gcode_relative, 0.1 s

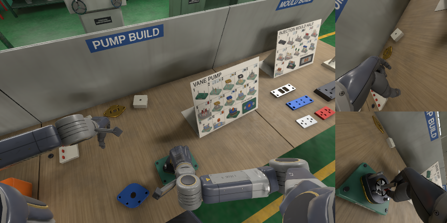R 327 -55 71, 25 -26 -93, 91 38 14, 0, tips 13 37 124, 17 55 126, 7 44 67, -10 42 60, -21 40 54. L 394 257 147, -10 11 -99, -100 -2 10, 46, tips 15 -5 125, 15 -88 125, 7 -44 74, -10 -40 66, -21 -39 60. Base. Head 0 53. Camera 106 1 706, 60 0 -80, 0 -100 0

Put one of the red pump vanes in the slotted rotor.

T1 G91 G1 X0.0 Y0.4 Z0.3 A0.0 B0.0 C0.0 S2.0
T1 M100 (thumb) -0.1 -1.6 0.0
T1 M100 (index) -0.5 1.4 0.0
T2 G91 G1 X7.0 Y23.9 Z-3.0 A2.3 B3.6 C-3.6 S31.3
T2 M100 (thumb) 0.0 -5.1 0.1
T2 M100 (index) 0.0 4.8 -0.1
